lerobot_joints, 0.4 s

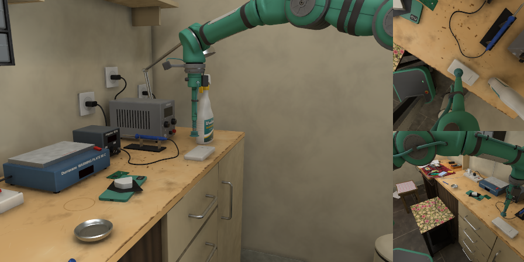R joints 69 63 0 41 -26 89 -95, 337 -700 76, 1 0 -100, 0 -100 0, 40. Torso joints 501. Camera 756 256 326, -40 -89 -22, -91 41 0
{"j1.pos": 68.5, "j2.pos": 63.3, "j3.pos": 0.4, "j4.pos": 41.4, "j5.pos": -25.9, "j6.pos": 89.3, "j7.pos": -94.9, "grip.pos": 100, "t1.pos": 501.4}

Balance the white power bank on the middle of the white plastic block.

{"j1.pos": 70.9, "j2.pos": 66.5, "j3.pos": -0.2, "j4.pos": 38.7, "j5.pos": -26.2, "j6.pos": 89.3, "j7.pos": -97.2, "grip.pos": 100, "t1.pos": 501.4}
